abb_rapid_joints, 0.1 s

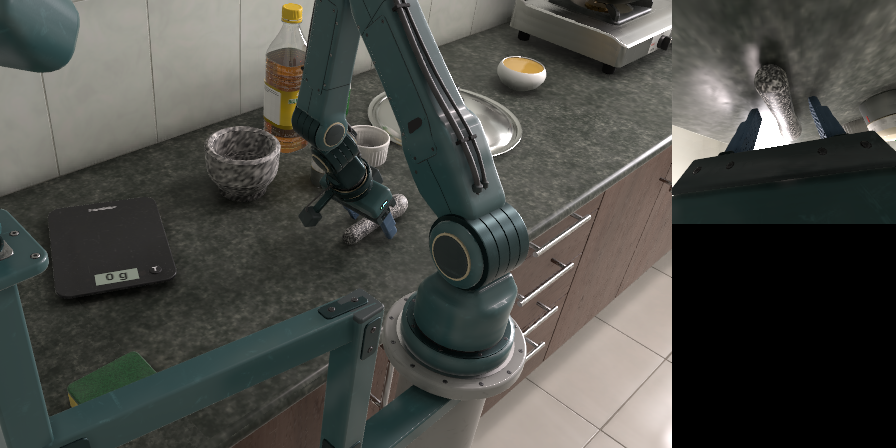R joints 5 40 139 32 -4 81, 299 -177 18, 4 -54 -84, 100 8 0, 66. Camera -316 583 717, 55 -60 -59, -69 -72 8
MoveAbsJ [5.2,39.6,139.0,32.4,-4.1,80.8], vmax, fine, tool0;
g_MoveTo 66.2;

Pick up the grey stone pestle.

MoveAbsJ [5.1,39.5,139.1,32.4,-4.1,80.8], vmax, fine, tool0;
g_MoveTo 26.2;
